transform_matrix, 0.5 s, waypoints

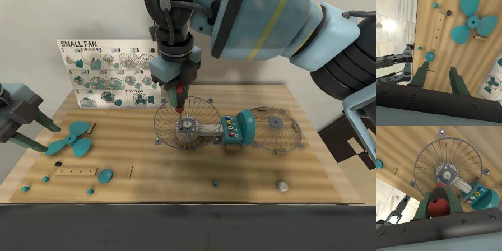R 477 26 258, 1 1 -100, 75 -66 0, 33. L 370 352 227, -1 0 -100, 100 -1 -1, 46. Base. Head 0 55. Camera 201 0 517, 58 0 -82, 0 -100 0
right matrix: 0.657 0.754 0.011 0.477 0.754 -0.657 0.013 0.026 0.017 0.000 -1.000 0.258; gripper: 0.033
left matrix: 0.006 1.000 -0.005 0.370 1.000 -0.006 0.001 0.352 0.001 -0.005 -1.000 0.227; gripper: 0.046
base: 0.000 0.000 0.000
head: 0.001 0.954

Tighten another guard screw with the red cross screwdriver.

right matrix: 1.000 -0.004 0.010 0.478 -0.004 -1.000 0.003 0.025 0.010 -0.003 -1.000 0.256; gripper: 0.000
left matrix: 0.007 1.000 -0.006 0.370 1.000 -0.007 0.001 0.352 0.001 -0.006 -1.000 0.227
